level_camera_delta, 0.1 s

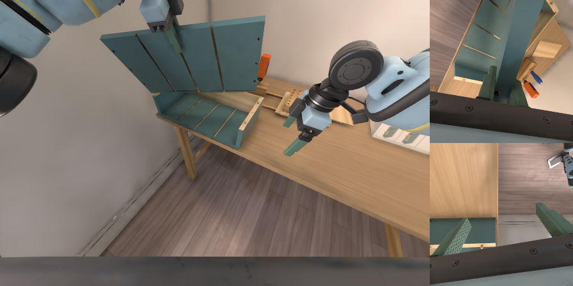R 219 316 289, -17 98 5, -29 0 -96, 109. L -101 132 480, 19 91 37, 13 -40 91, 18. Base. Head 0 50. Camera 491, 0 77 64, 100 0 0

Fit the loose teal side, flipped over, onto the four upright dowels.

R500499499 L502512506524519499482 B500500500
